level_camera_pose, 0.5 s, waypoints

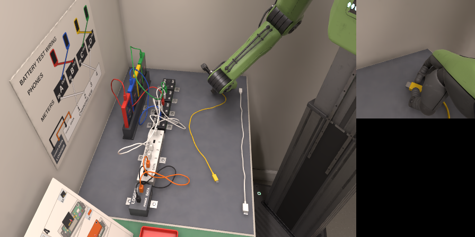R 167 814 939, -28 88 38, 81 0 59, 4, tips 16 33 107, 18 59 109, 6 44 66, -10 42 58. Base. Camera 824, 0 73 69, 100 0 0
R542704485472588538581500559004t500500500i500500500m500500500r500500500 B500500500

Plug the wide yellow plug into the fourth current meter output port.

R542705485473589537580500560000t500505498i501494497
